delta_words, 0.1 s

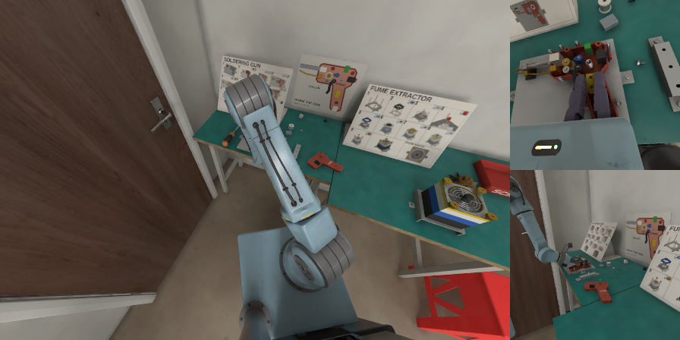R 101 635 616, 36 45 82, 92 0 -40, 13. Head -9 55. Camera 688, 0 82 57, 100 0 0

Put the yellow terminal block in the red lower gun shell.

R down 1 away 1 tipaway 0 close 12
